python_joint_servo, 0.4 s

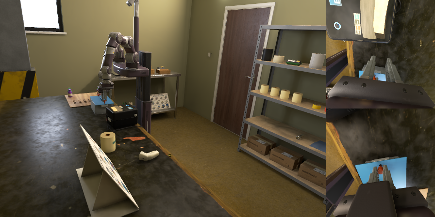R joints -56 65 27 41 1 46 -32, 348 248 1018, -1 1 -100, 100 -4 -1, 16. L joints 35 29 37 94 2 20 -129, 359 395 1085, 0 -1 -100, 100 -4 0, 30. Torso joints 958. Base. Camera 833 2115 1622, -48 -81 -33, -87 49 5
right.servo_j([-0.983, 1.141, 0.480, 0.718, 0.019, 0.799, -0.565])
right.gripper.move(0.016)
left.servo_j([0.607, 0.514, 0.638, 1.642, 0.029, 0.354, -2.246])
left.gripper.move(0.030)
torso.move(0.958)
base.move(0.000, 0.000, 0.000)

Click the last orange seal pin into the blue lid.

right.servo_j([-0.984, 1.219, 0.457, 0.673, 0.018, 0.786, -0.564])
right.gripper.move(0.000)
left.servo_j([0.608, 0.516, 0.637, 1.639, 0.030, 0.356, -2.248])
